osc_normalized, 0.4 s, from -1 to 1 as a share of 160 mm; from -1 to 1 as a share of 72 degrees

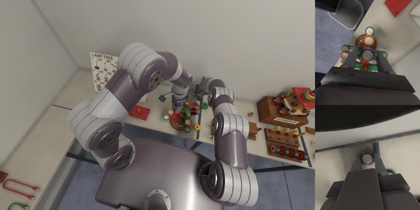R 652 -146 20, 24 0 -97, 0 -100 0, 39. L 378 9 231, 0 0 -100, 89 45 0, 56. Base. Camera 8 17 860, 49 13 -86, 25 -97 0

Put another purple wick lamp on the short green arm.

[-0.112, 0.025, 0.390, -0.001, -0.001, -0.097, 0.38, -0.100, 0.307, 0.035, 0.000, 0.000, 0.000, -0.19, 0.000, 0.000, 0.000]
